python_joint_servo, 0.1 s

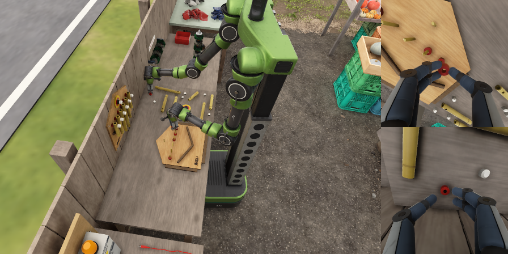R joints 16 25 52 -37 -64 -98, 597 -422 850, 5 6 -100, -10 99 5, 29, tips 0 -24 145, 12 23 146, -12 23 146. L joints -32 -6 100 21 -62 144, 404 -18 901, -2 3 -100, 45 -89 -4, 12, tips 0 16 144, 12 -13 146, -12 -13 147. Torso joints 773. Base. Camera 346 1009 2225, -4 -61 -79, -100 1 4
right.servo_j([0.281, 0.432, 0.914, -0.645, -1.119, -1.707])
right.gripper.move(0.029)
right.move_thumb(0.000, -0.024, 0.145)
right.move_index(0.012, 0.023, 0.146)
right.move_middle(-0.012, 0.023, 0.146)
left.servo_j([-0.558, -0.096, 1.745, 0.367, -1.090, 2.517])
left.gripper.move(0.012)
left.move_thumb(0.000, 0.016, 0.144)
left.move_index(0.012, -0.013, 0.146)
left.move_middle(-0.012, -0.013, 0.147)
torso.move(0.773)
base.move(0.000, 0.000, 0.000)

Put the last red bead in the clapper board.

right.servo_j([0.281, 0.432, 0.914, -0.645, -1.119, -1.706])
left.servo_j([-0.343, -0.192, 1.836, 0.422, -1.135, 2.393])
left.gripper.move(0.000)
left.move_thumb(0.000, 0.006, 0.140)
left.move_index(0.012, -0.004, 0.143)
left.move_middle(-0.012, -0.004, 0.143)
